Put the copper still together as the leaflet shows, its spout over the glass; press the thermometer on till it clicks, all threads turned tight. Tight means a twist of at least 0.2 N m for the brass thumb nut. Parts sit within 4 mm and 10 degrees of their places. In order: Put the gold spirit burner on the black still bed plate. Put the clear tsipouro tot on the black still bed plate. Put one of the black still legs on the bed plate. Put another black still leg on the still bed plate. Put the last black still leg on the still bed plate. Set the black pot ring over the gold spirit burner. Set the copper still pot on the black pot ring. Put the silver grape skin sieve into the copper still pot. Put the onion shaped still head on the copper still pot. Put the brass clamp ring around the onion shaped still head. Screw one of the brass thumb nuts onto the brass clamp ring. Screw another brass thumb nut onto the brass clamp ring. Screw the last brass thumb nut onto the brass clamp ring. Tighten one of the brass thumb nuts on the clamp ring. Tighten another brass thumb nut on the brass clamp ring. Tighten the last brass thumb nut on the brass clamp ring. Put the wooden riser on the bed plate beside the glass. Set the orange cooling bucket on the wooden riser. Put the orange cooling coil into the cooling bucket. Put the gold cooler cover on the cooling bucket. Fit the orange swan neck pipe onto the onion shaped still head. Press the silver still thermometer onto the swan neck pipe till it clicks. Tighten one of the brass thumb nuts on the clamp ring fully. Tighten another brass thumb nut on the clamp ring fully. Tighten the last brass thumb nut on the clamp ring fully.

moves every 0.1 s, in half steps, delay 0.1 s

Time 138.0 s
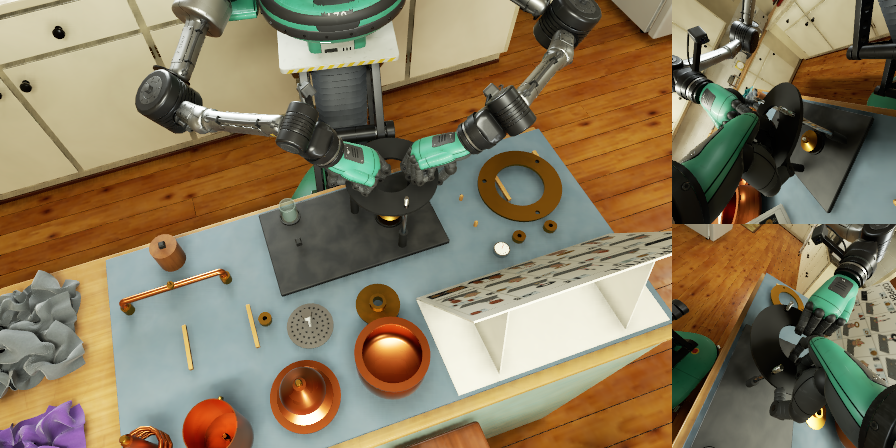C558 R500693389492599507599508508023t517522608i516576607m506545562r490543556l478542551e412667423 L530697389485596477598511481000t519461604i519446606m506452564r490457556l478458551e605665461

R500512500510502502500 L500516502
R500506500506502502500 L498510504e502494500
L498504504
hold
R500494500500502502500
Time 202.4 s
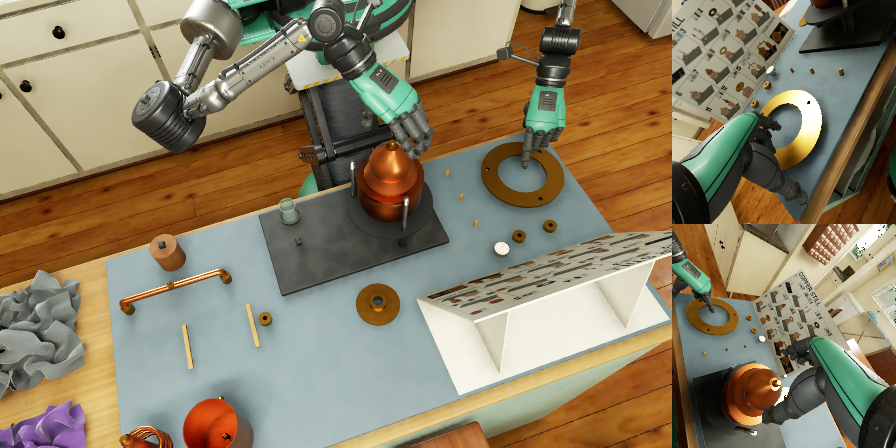C558 R517660392502600498585497448090t515494624i521600626m504599625r488600622l472600605e421653400 L594721432500600501521499598072t515512623i515394624m506456574r490460566l478461560e617634528

Rt500495499i495505498m502449461r501445471l506451495
Rt500496499i496504499m502463455r502453452l507442468
Rm502484466r502476454l504463452
Rr501495473l501488464
Rm500499495l500501485
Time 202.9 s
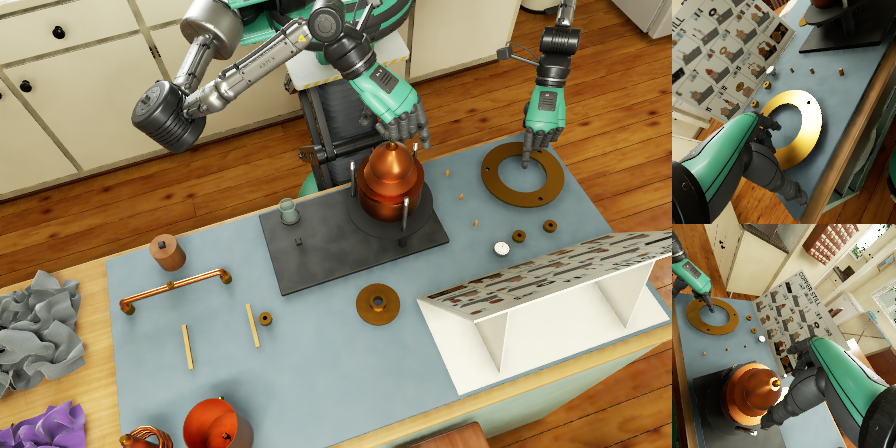C558 R517660392502600498585497448071t515488623i516606624m506544577r490540572l479537570e421653400 L594721432500600501521499598072t515512623i515394624m506456574r490460566l478461560e617634528

Rl501500497
R506500502502502498500t500505502i499489502r500500499l501501496 L502498498500500502500t500495501i500511502
R514500506502506496500t500511502i499484502 L506494496500498506500t500490501i500516502
R532500515504512492500t500511501i500484501 L512490492502496510500t500488501i500515501
R550498525506518486500t500512500i500489500 L518484488502496514500t500487500i500511500
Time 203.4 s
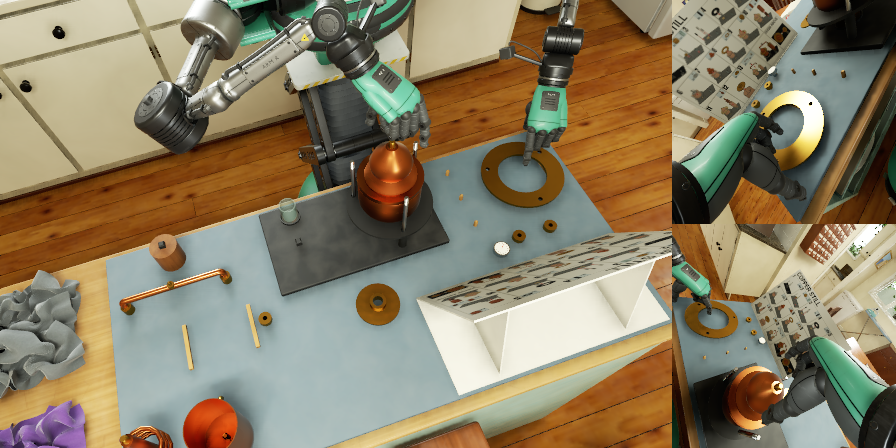C558 R519660393504600499583496445058t515495625i515593626m506543574r490540566l479539560e422654399 L595720432497600501520499598058t515505624i515407626m506456574r490460566l478461560e617634528

R565498533508522482500t500510500i500489500e548500489 L522480486502496520500t500488500i500511500
R573500537510526480500t500511500i500488500 L528478485502494524500t500488500i500511500e502512500
R577500540512528480500t500511500i500489500 L528480483502492524500t500488500i500511500
R575502542512528478500t500510500i500488500 L526486483502492524500t500489500i500512500
R569512537510528478500t500510500i500487500 L526494483503492526500t500490500i500512500
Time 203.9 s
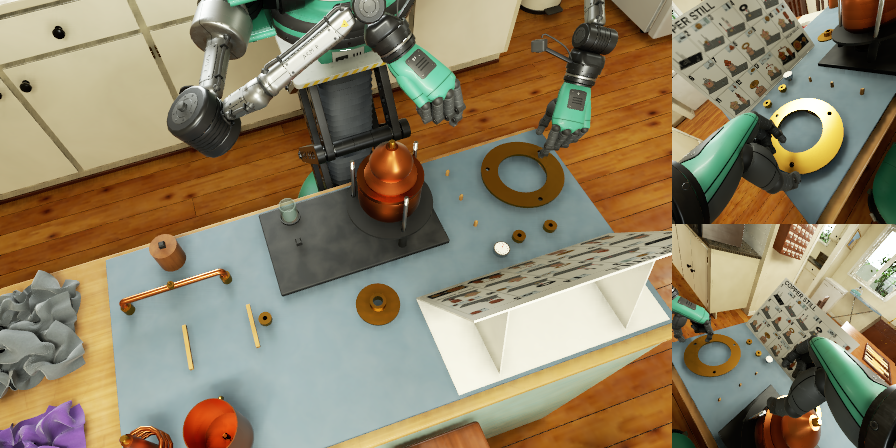C558 R539659403521598506567490427032t515512625i515575626m506543574r490540566l479539560e436654397 L601715427478597502514501599031t515486624i515424626m506456574r490460566l478461560e618636528

R559528531510528478500t500509500i500494500 L528496481501492526500t500491500i500506500
R546546523510528478500t500510500i500495500 L526500481501494526500t500491500i500506500
R532566519512528478500t500510500 L526500481502494524500t500497499i500507498
R522580514512528478500t501511497i502485496m500500499r500500499l500500499e502554514 L526500481502492524500t501480494i503525492m500500498r500500498l501500498
R520586512510528480500t500501500i500498500m500500501r500500499l500499500 L526502483502492524500t500497500i499500500m500500501r500499500l501500500
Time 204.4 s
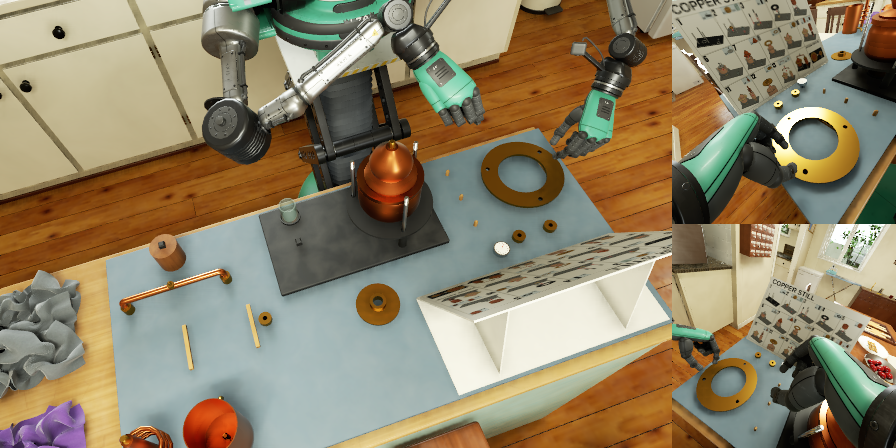C558 R553672410542590508543488411012t515526625i515565626m506543574r490540566l479539560e448663398 L608715422455589502507501600012t515474624i516438625m506456574r490460566l478461559e620642523

R520588512510528480500t500504499i500496499m500500501 L526502483501492526500i499494502m500500501r500500501
R520586514510528478500t501519494i502485494m500500498r500500498l500500498 L528500481501492526500t500494499i500502499m499500500r500500499l500499500
R520588512510528478500t499501500i499504500m500501500r500500501l500501500 L526504483504494524500t499502501i499495501m499500500r500501500l500500501
R520588512512528480500r500500501e505558534 L524504484504494522500m500500501r501500500
R518586512510528480500t499490503m500500501l500500501e509550536 L518502486502494518500t500506502m500500501r500500501
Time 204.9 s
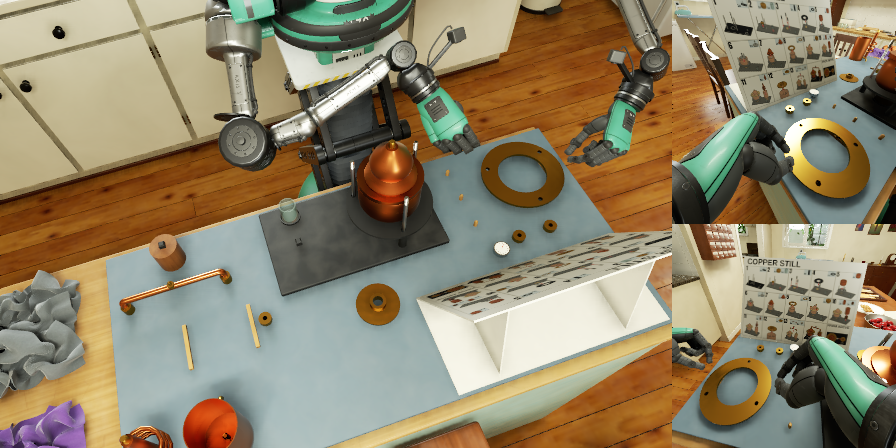C558 R559696413560580503516492402000t515537622i516556623m506544573r490540565l478539559e448680406 L614715417435576500500499600002t515466623i516442624m506456574r490460566l479461559e621649516

R516580512508526482500e509548538 L512500490500496512500
R514564510508520484500e507540534 L506500496500498506500
R510544508506514490500e506528524 L502500500
R504524504502508494500e504514514
hold
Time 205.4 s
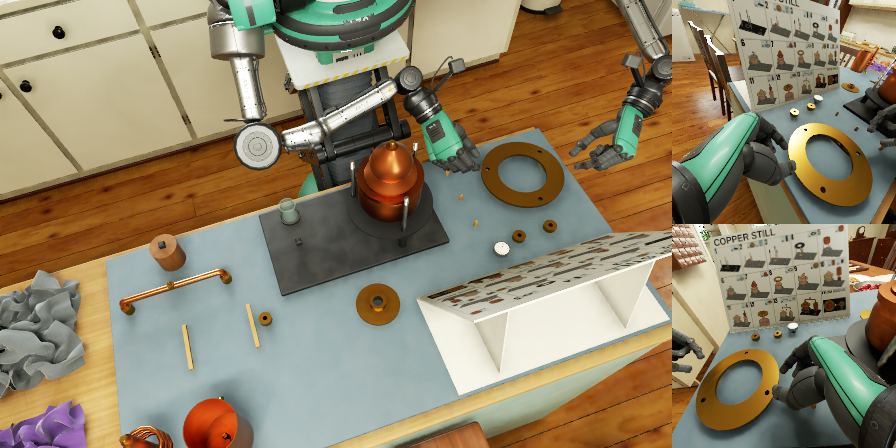C558 R563713415570571496496499400009t515529624i515564625m506544574r490540566l478539560e450692414 L616715415429571499497499600009t515471625i515436625m506456575r490460566l479461560e621652512

hold
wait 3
R500500498
hold
hold
hold
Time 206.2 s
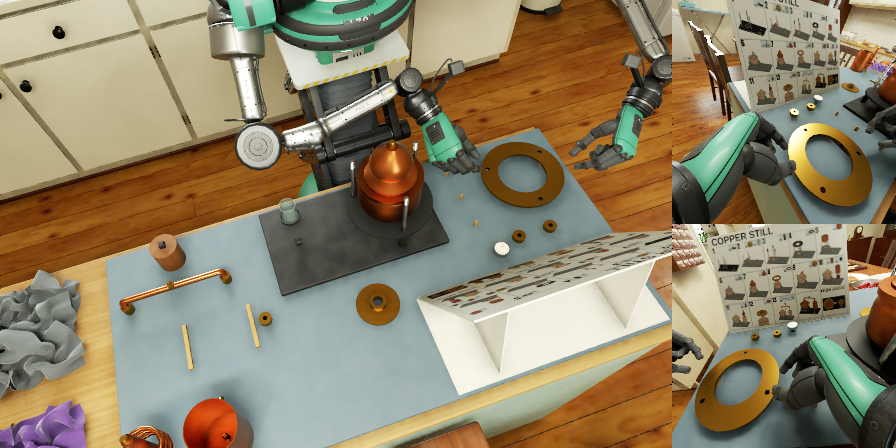C558 R563713415571570496496499400009t515529624i515564625m506544574r490540566l478539560e450692415 L616715415429571499497499600009t515471625i515436625m506456575r490460566l479461560e621652512

R500514498502500500500 L500512498
R500530498 L500528498
R500542498 L500538498
R500542498 L500540498
R504532500e502504504 L494532498500500498500
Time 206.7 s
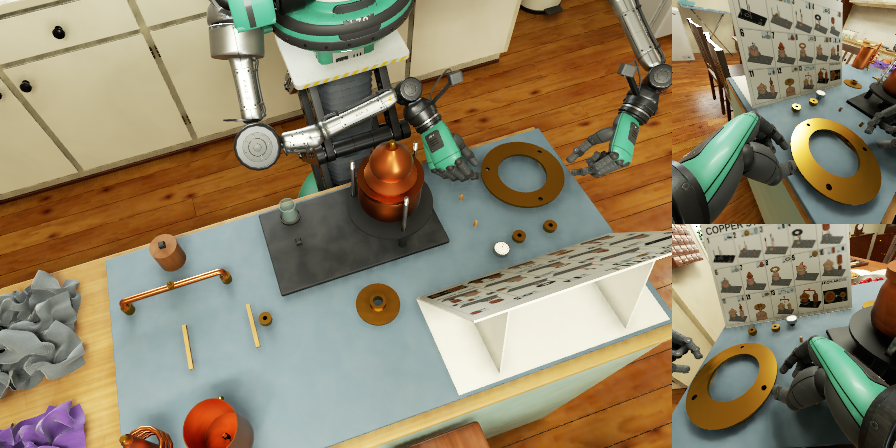C558 R564720414571571497496500400009t515529624i515564625m506544574r490540566l478539560e449694417 L617721415429571499497499600009t515471625i515436625m506456575r490460566l479461560e621655510

R508520500 L492518500
R508510500 L490510502
R508508500 L490508502
R510504500l501500500 L488504500
R512504500 L486504500
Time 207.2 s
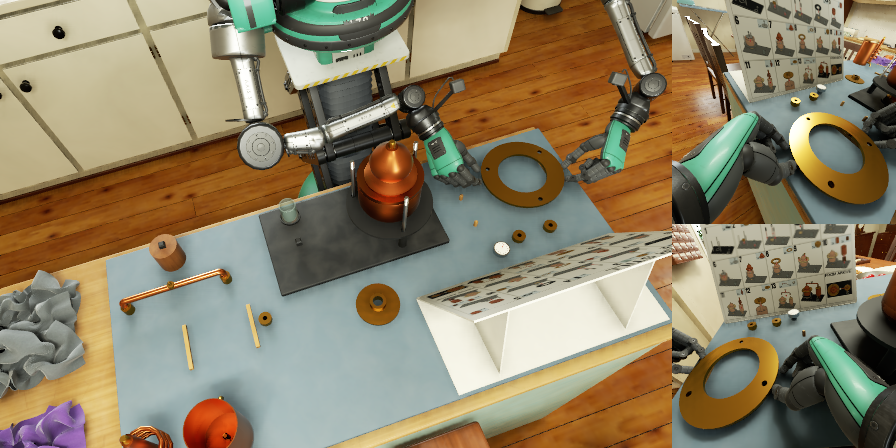C558 R566724414571570497496499400009t515529624i515564625m506544574r490540566l478539560e451695417 L614726415430571499497499600009t516470625i515436625m506456575r490460566l479461560e621657509

R514504500 L486504500
R514504500 L484504500t500501500
Rt501500500 L486506500500500502500
R512504498500500500500m500500499r500500499l500500499 L486506498t502502500
hold
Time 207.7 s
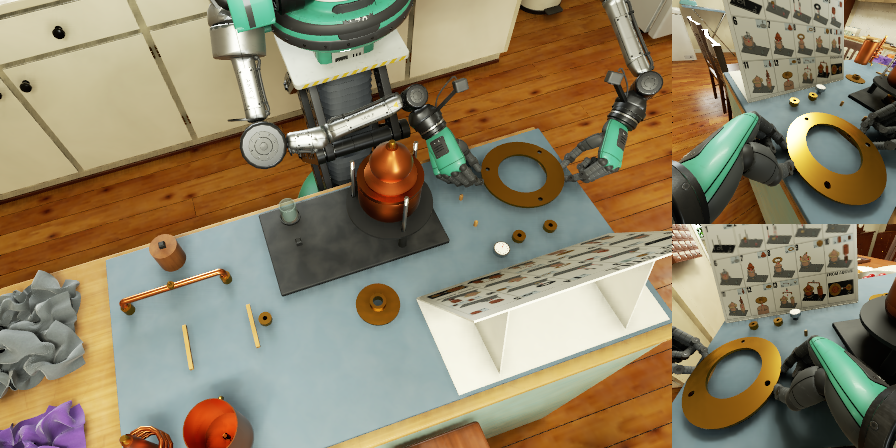C558 R567724415570571497496500400009t514530624i515565625m506544574r490540566l479539560e452695418 L613725415431572498496499600009t513470624i515435626m506456575r490460566l479461560e621656510

R512504498m500500498 Lt503502501
Lt503502501
R512500498 L486500500
R512494498 L486494498t504502501i500501500
R512480498 L486480498t504503501
R510466500 L486468498
R508462504e512488490 L486466500t505502501
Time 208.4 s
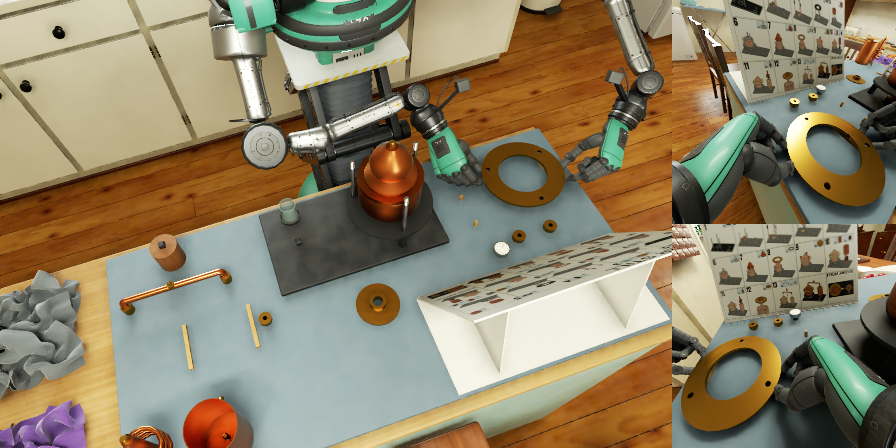C558 R567723414570572497495500400009t512530623i515565625m506544572r490540565l479539559e453695418 L614724415431572498496499600010t513471624i515436625m506456575r490460566l479461560e621655511

R508468504 L484472502t506501501
L486484500t507501501i500499500
Lt507500500
R510492502
Lt508500500i500498500
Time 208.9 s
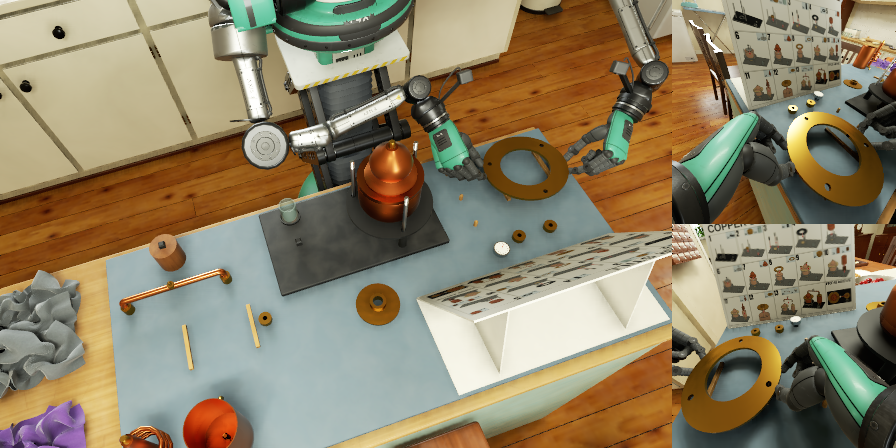C558 R567718414570572496495500400009t511531623i515565625m506544572r490540565l479539559e454693416 L614719415431572498496499600010t513472625i515437625m506456575r490460566l479461560e621653512

L484496500
Lt509499500
R508492504 Li500498501
Lt506498500
R508490504 L486496500t503498500i500499500m500500499r500500499l500500499
R508482504r500500499l500500499 L486488500t502498500m500500498
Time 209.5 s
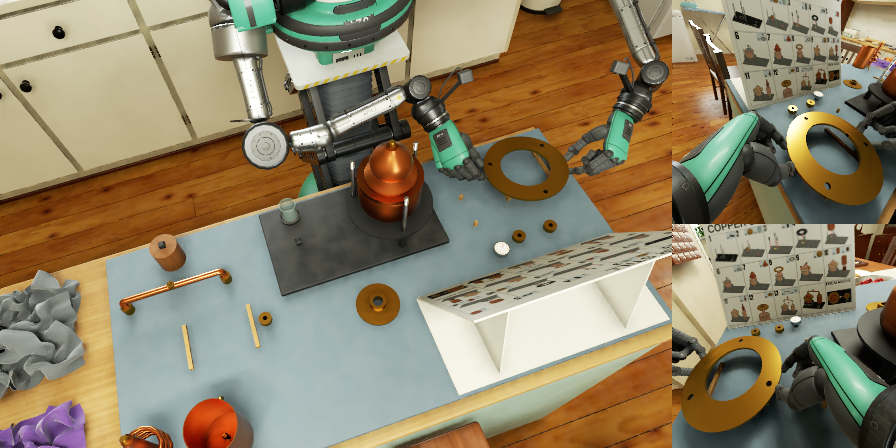C558 R567718414570572496495500400008t511531623i515566625m506544572r490540565l479539559e454693416 L614719415431572498496499600010t513471624i515436625m506456575r490460566l479461560e621653513

R508472504 L486476500r500500498l500500498
R508452502 L486456500i500501500
R508434502e516482488 L486438500
R508420504e522478484 L486424500
R508414504e524476484 L486420500
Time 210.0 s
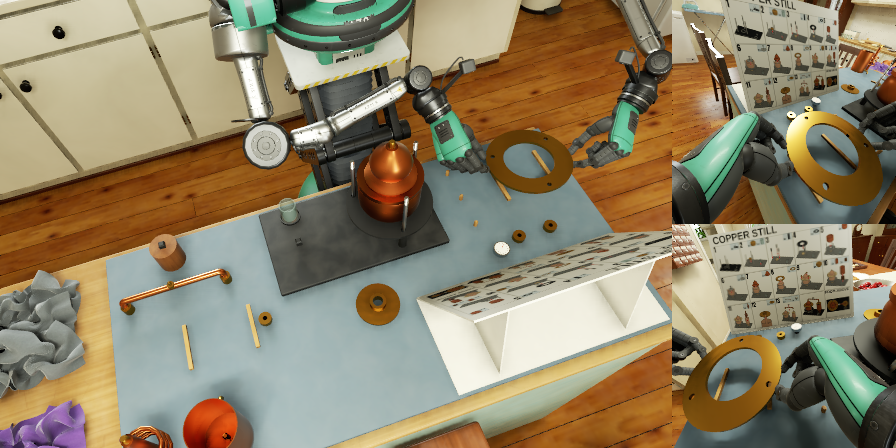C558 R567710414570572496495500400009t511531623i515565625m506544572r490540564l479539558e455691415 L614711415431572498495499600009t512470624i515435625m506456573r490460564l479461558e621650515

R508414502e526476487 L486418500
R508412502e528474487 L486414500
R508412502e530472487 L486416500
R506414504e532472489 L486418500
R506420504e532472491 L486422500
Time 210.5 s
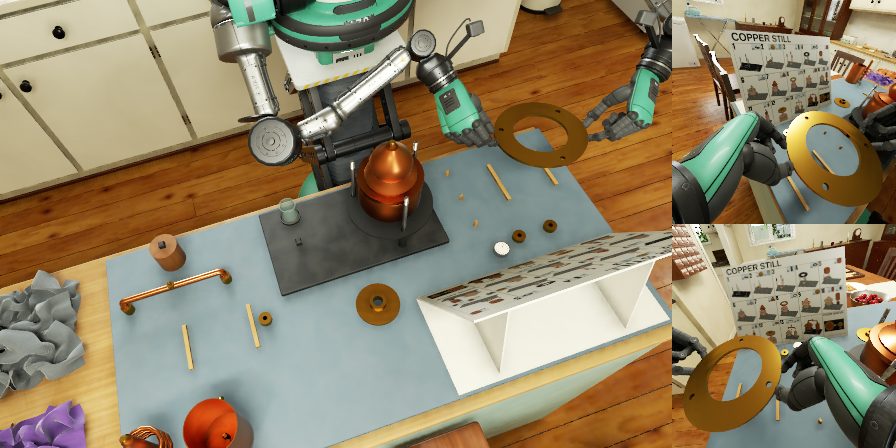C558 R567688414570572496495500400009t511530623i515565625m506544572r490540564l479539558e461685411 L614690415431572497495499600009t511470624i515435625m506456573r490460564l479461558e621644519

R508428504e530474493 L486430502
R508444502e524478496 L486446500
R506464502e516486498 L486466500
R506480504e510492498 L486482500
hold
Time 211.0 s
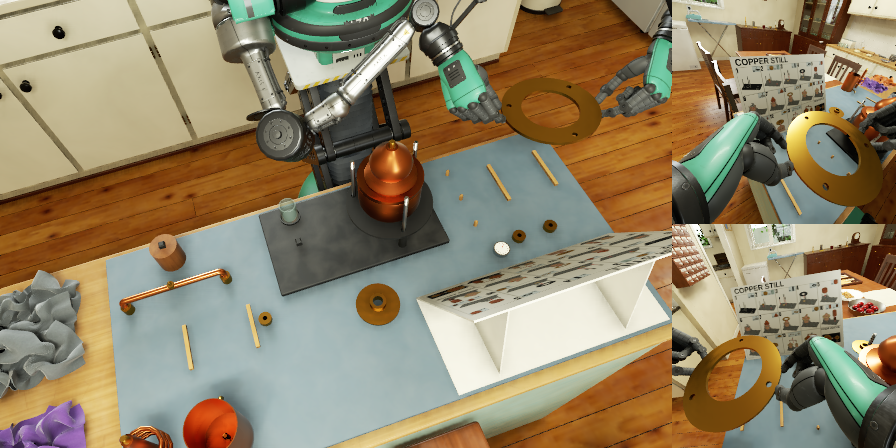C558 R567673414570572496495500400009t511530623i515565625m506544572r490540564l479539558e466679409 L614675415430572497495499600009t511470624i515435625m506456573r490460564l479461558e620642520

hold
hold
B499500495
R506494502 B495499481
B491497464
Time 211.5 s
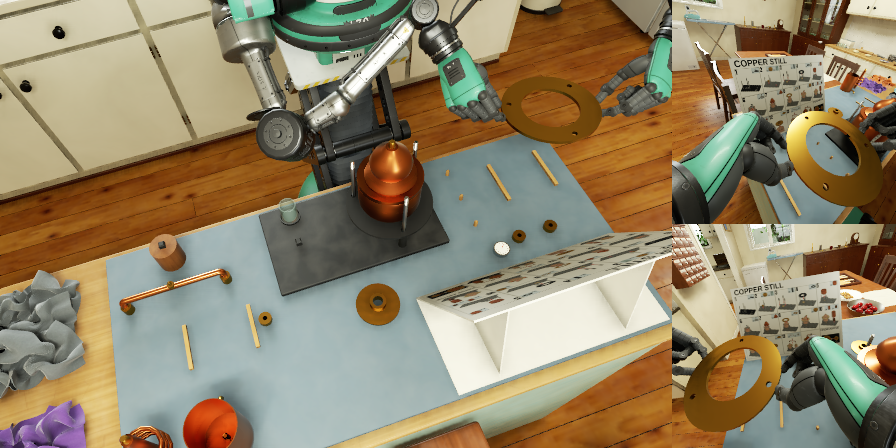C558 R566673414570571496494500400009t511530623i515565625m506544572r490540564l479539558e466679409 L613674413430572498497499600009t511470624i515435625m506456573r490460564l479461558e621642519

B487496450
B485496443
B486497445
B489498456
B493499473
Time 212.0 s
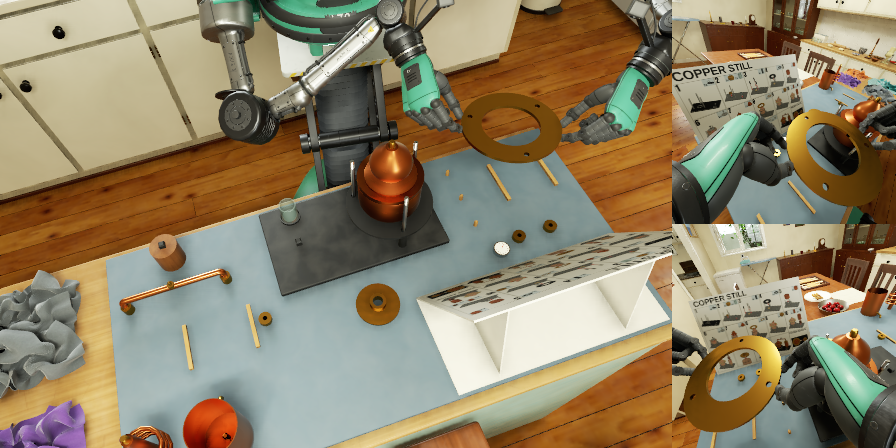C558 R546672408568571483475500403009t511530623i515565625m506544572r490540564l479539558e448679421 L591674399431572511516499599009t511470624i515435625m506456573r490460564l479461558e620643502

hold
hold
hold
hold
hold
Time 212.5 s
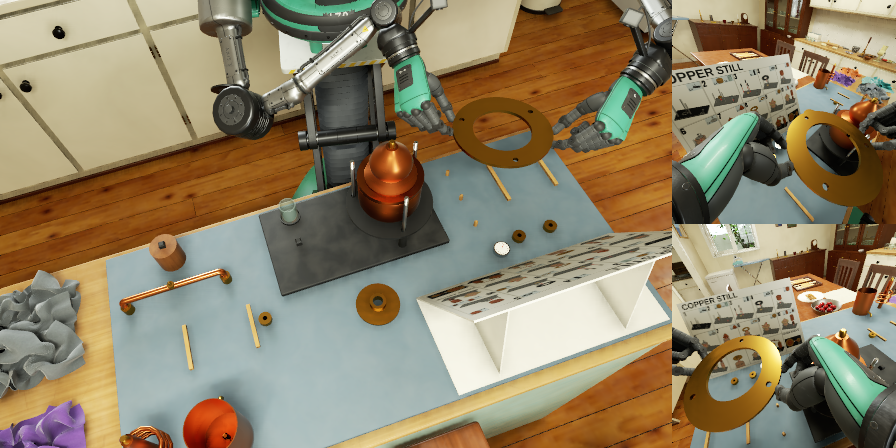C558 R543673407567571481472500404009t511530623i515565625m506544572r490540564l479539558e444679425 L589674397431572514518499598009t511470624i515435625m506456573r490460564l479461558e619643497

hold
hold
hold
R500488498 L480490502
R490478496500498498500 L472480501502502502500
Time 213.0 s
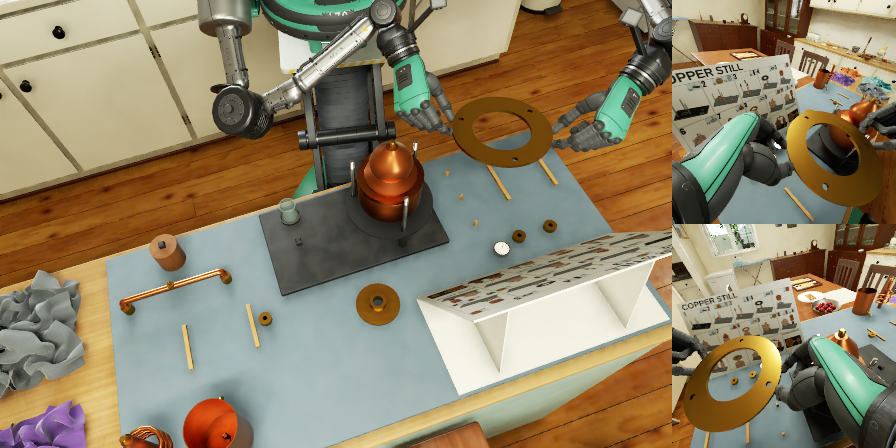C558 R543673407567571481472500404009t511530623i515565625m506544572r490540564l479539558e444679425 L588674397431572513518499598009t511470624i515435625m506456573r490460564l479461558e619642497

R476464492500496498500e480482488 L456464499502500502500
R462452487500494498500e460460475 L444452499502498502500
R452442485500492498500e445442471 L434446497502496502500
R446442483502492498500e440450479 L428444495
R438452481502492498500e438474495 L422452492500498502500
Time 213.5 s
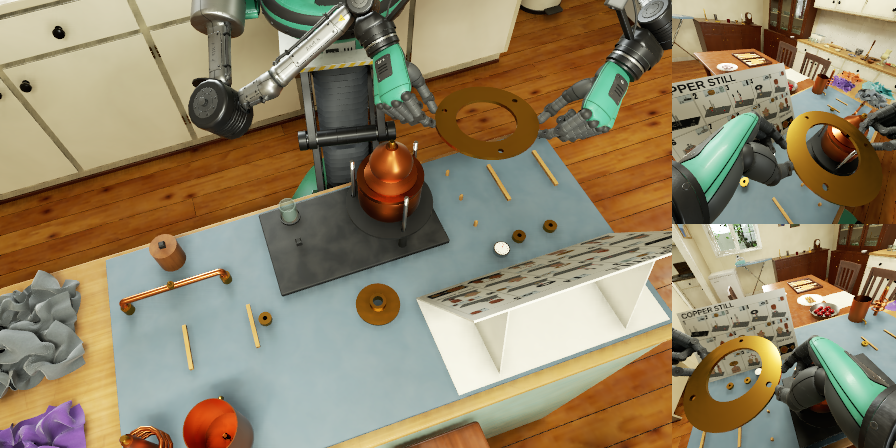C558 R531661403568572484476502403009t511530623i515565625m506544572r490540564l479539558e432669420 L576662395431571512515498599009t511470624i515435625m506456573r490460564l479461558e619642496

R434466479500492498500e434496507 L416468492502496502500
R428478479500492498500e426504515 L410480490502496502500
R424490478502492500500e420508522 L406490490502496502500
R422496476502492500500e417508530 L404494490502496502500
R424496476500492498500 L406496490500496502500
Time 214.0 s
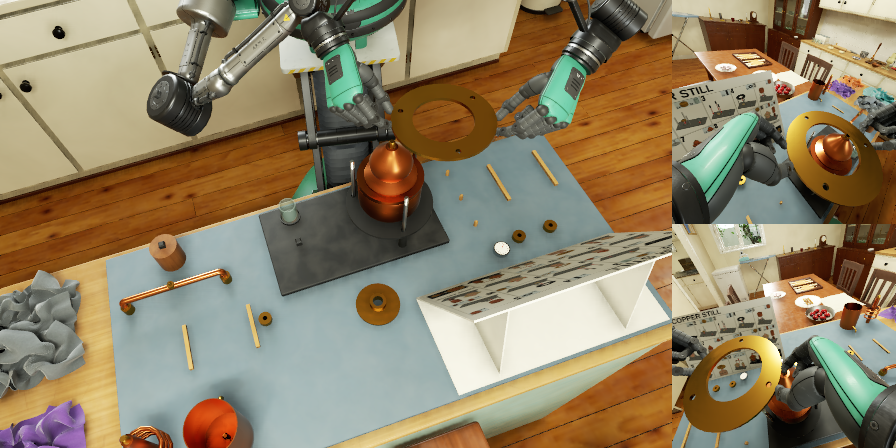C558 R512657398568572489481503402009t511530623i515565625m506544572r490540564l479539558e416670423 L558658391430571510510496599009t511470624i515435625m506456573r490460564l479461558e619644491

R428500481500492498500 L410502492500496502500
R434508483500492498500e437518545 L416510492502496502500
R452528485502492498500e449524547 L434528497502496504500
R472546489502492500500e459524545 L452544501502496504500
R492556494500492500500 L472556503500496502500
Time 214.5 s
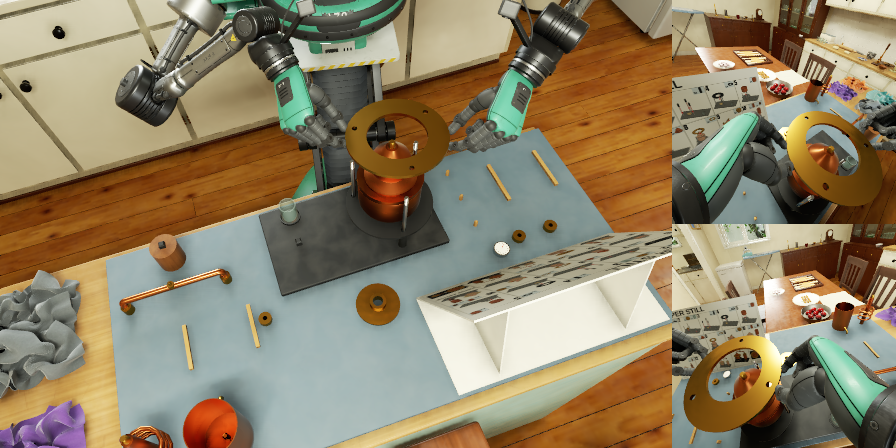C558 R493661392569572494486505401009t511530623i515565625m506544572r490540564l479539558e396674435 L540663389429570507504494600009t511470624i515435625m506456573r490460564l479461558e617648482

R504562500 L484562508500498502500
R508550502500496498500 L488550508
R508528502 L488530506500500502500
R508512502 L488512504
R508502504
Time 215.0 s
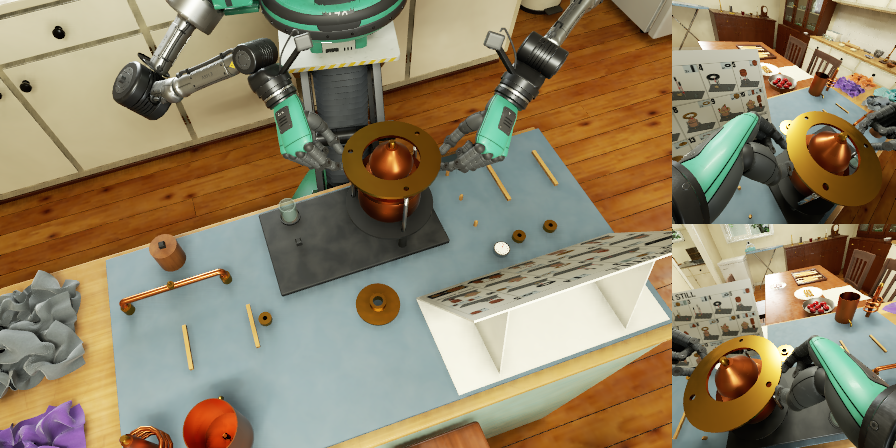C558 R492674391569572496489505401009t511530623i515565625m506544572r490540564l479539558e390679444 L539676389429570505501494600009t511470624i515435625m506456573r490460564l479461558e618650484

L488496504
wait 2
R508498504 L488498504
R510504504500496498500 L488502506500500500500
R510508504502496498500 L490506508502500500500
R510512504502496496500 L490508508502500500500
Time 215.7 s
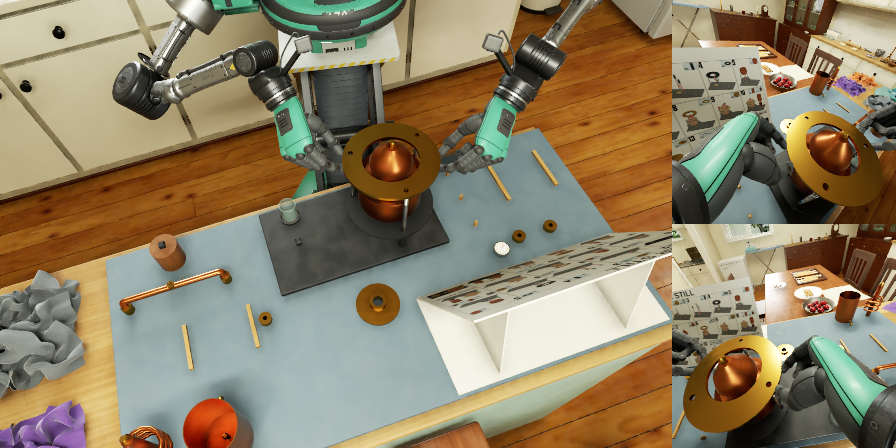C558 R492676391569572497489506401009t511530623i515565625m506544572r490540564l479539558e390679444 L539677389429570505501493600009t511470624i515435625m506456573r490460564l479461558e618650484

R510510504502496496500 L490508508502500500500
R510506506 L490506508502500502500
hold
hold
hold
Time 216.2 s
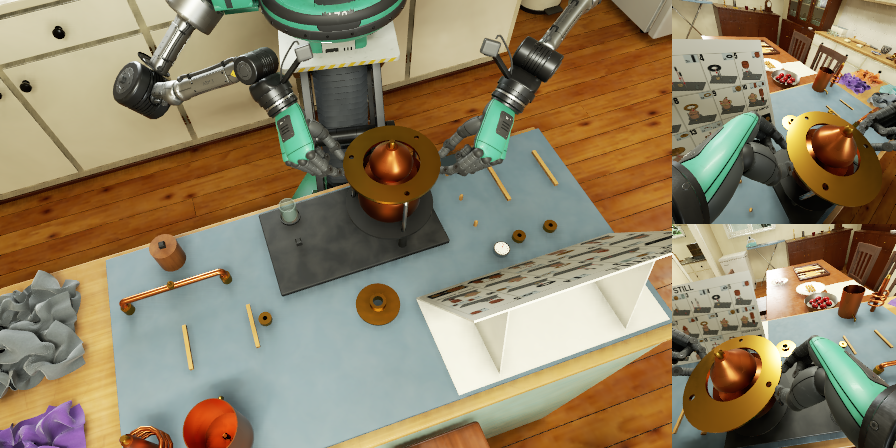C558 R492679391569572499490508401009t511530623i515565625m506544572r490540564l479539558e389680446 L539680390429571505499491600009t511470624i515435625m506456573r490460564l479461558e618650485

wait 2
R508498504 L488498504
R508500504498496498500 L488502504
R508504504 L488508504
R510508504 L488510504
R510508504500498498500 L490508504
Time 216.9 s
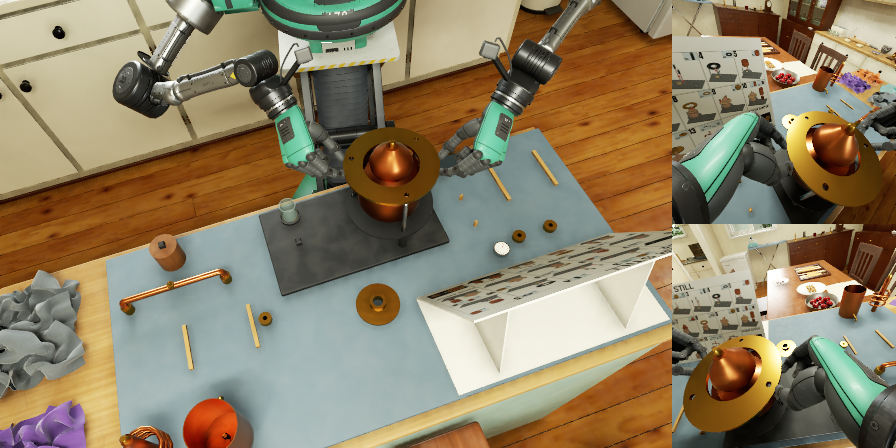C558 R492680391569572499491507401009t511530623i515565625m506544572r490540564l479539558e389680446 L539681390429571505499491600009t511470624i515435625m506456573r490460564l479461558e618650485

R510506504 L490506504
hold
hold
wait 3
R508500504 L488500504
R508504504 L488506504
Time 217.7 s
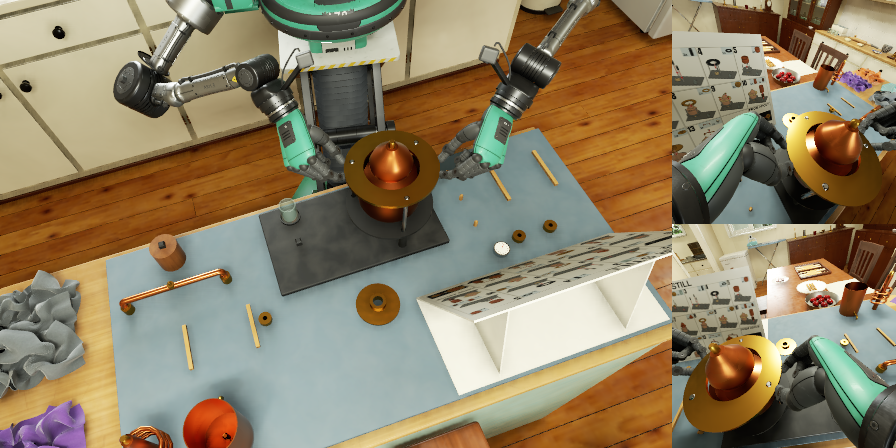C558 R492682391569572499491508401009t511530623i515565625m506544572r490540564l479539558e389681447 L539683390429571506499491600009t511470624i515435625m506456573r490460564l479461558e618651485

R508510504 L488512504
R508514504 L488514504
R508512504 L488512504
R508508504 L488508504
L488504504
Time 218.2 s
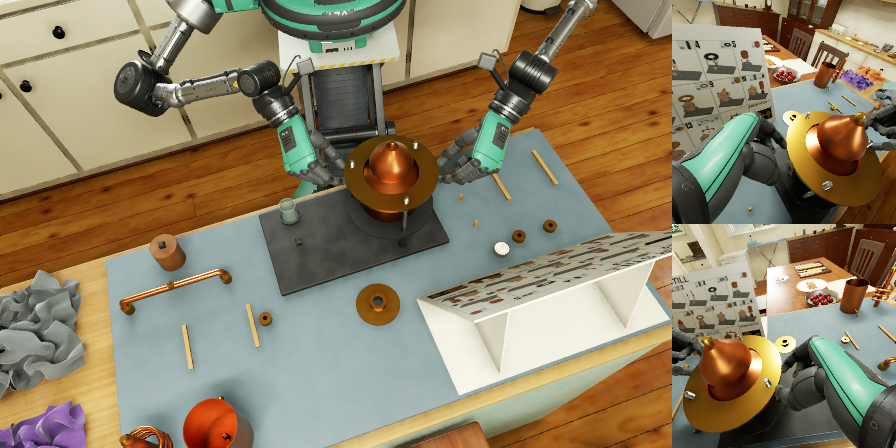C558 R492686391569572499491508401009t511530623i515565625m506544572r490540564l479539558e388682449 L539687391429571505499491600009t511470624i515435625m506456573r490460564l479461558e618651485

hold
hold
R500496504 L498496504
R490494506 L508496504
R482494506 L516496502
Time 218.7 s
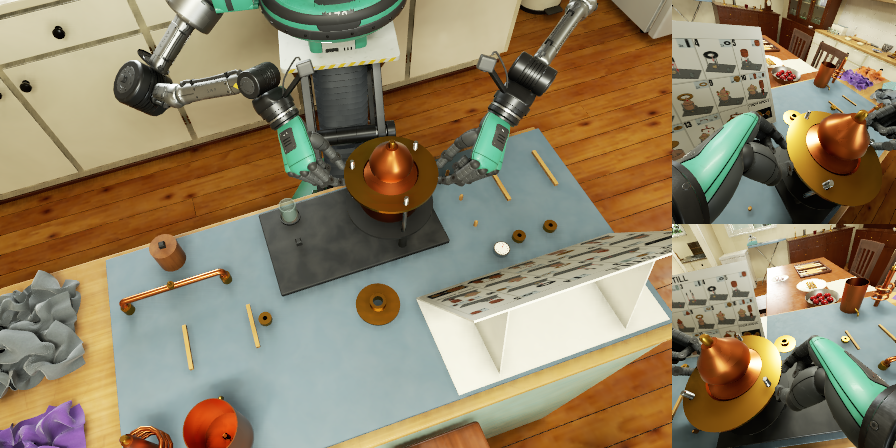C558 R492686391570572499491508401009t511530624i515565625m506544572r490540564l479539558e388682450 L539688391429570506499491600009t512470624i515435625m506456573r490460564l479461558e618652485

R480496504 L520496502m500500499
R488498502 L514496500t501501500m500500501r500500502l500500502
Rt500499500m500500502r500500502l500500502 Lt500501500
Rt501500500r500500501l500500501
Rm500500501 L500500500m500500501
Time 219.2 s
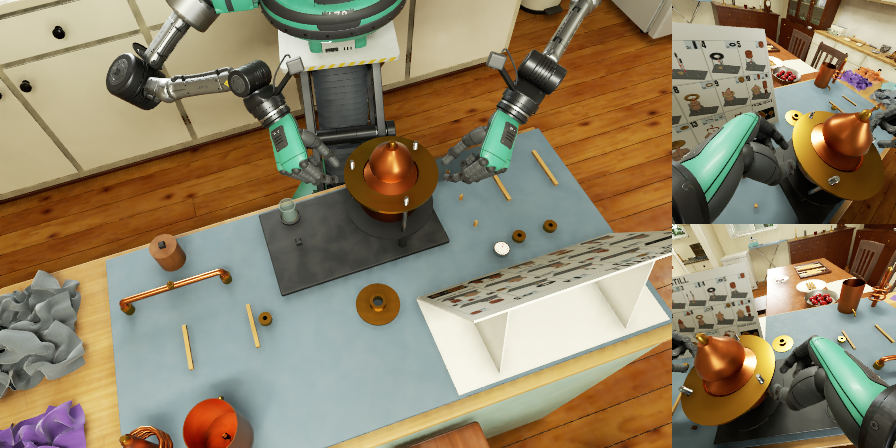C558 R489686392570571500492507401009t515530624i515565625m506544572r490540565l478539558e384680452 L542687391429570506500492600009t515470624i515436625m506456573r490460566l478461560e618650487

Rm500500499 L500498500
Rr500501499l501500499 L500490502
L500480500
L500472500
L500466500
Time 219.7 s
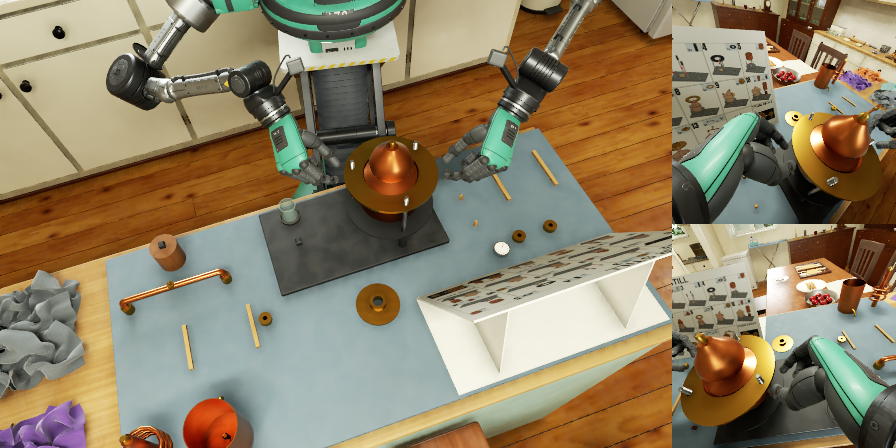C558 R489686392570571500492507401009t515530624i515564625m506544573r490541565l479539558e384680452 L542685391429570506500492600009t515470624i515436625m506457574r490460566l478461560e618650487

L500470500
L500476500
L500486502
hold
hold
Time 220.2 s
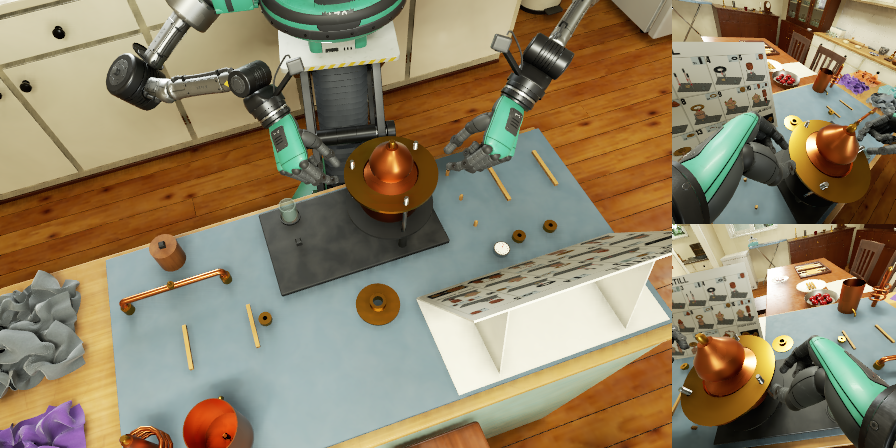C558 R489686392570571500492507401009t515530624i515564625m506544573r490541564l479539558e384680452 L542678391429570506500492600009t515470624i515436625m506457574r490460566l478461560e618649487

hold
Lt500502501i500498501m500500501
Lt500510502i500490503m500499509
Lt500520502i501475502m499488532
Lt500531500i507465499m497459547
Lt500532497i508471497m499443539
Lm501451518
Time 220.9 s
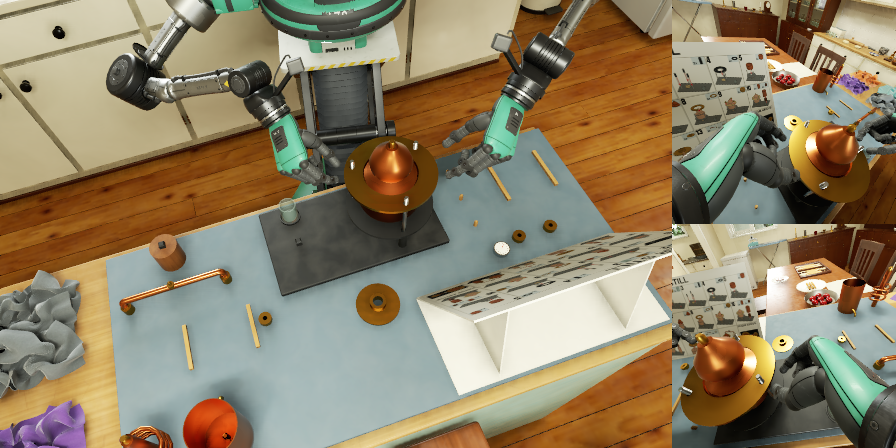C558 R489686392570571500492507401009t515530624i515564625m506544573r490541564l479539558e384680452 L543678391429570506500491600046t515490627i517412628m505445607r490460566l478461560e618649487

Lt500511497i503493498
Li501497499m502489500
hold
hold
hold
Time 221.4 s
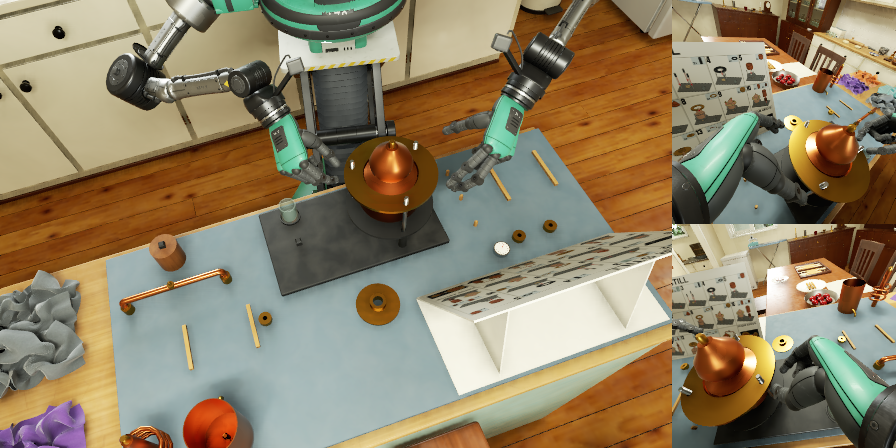C558 R489686392570571500492507401009t515530624i515564625m506544573r490541564l479539558e384680452 L542678391429570506500491600096t515512623i523394624m506394626r490460566l478461560e618649487

R498488498t500506499i501495499 L508506498500498496500t500490501i500505501m500506499
R496476496500498502500t501514496i502486496m500500497r500500498l500500498 L522514494500496490500t500484501i500511501m500511499
R490472484498494506500t502522492i504479492r500500497 L540524493500494482500t500485501i500512501m500511500
R483478468496490512500t499494502i499505502m500500502r500500502l500500502 L556536491502492476500t500487500i500511500m500512500
R471498447494486520500m500499503r500500502l500500502 L566544487503490472500t500487500i500511500m500512500
